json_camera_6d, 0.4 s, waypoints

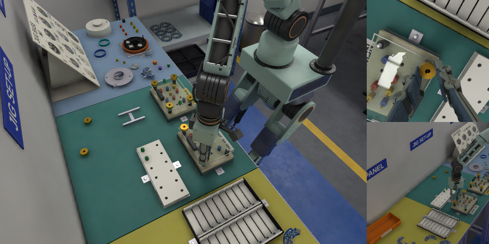R 68 104 785, 0 65 76, -35 71 -60, 26. Base. Camera 756, 0 -64 -77
{"arm": {"position": [0.068, 0.104, 0.785], "rotation": [0.937, 0.265, -0.229, -0.350, 0.715, -0.605], "gripper": 0.026}, "base": [0.000, 0.000, 0.000]}

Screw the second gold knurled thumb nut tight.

{"arm": {"position": [0.068, 0.105, 0.784], "rotation": [0.329, 0.722, -0.608, -0.944, 0.252, -0.212], "gripper": 0.000}, "base": [0.000, 0.000, 0.000]}
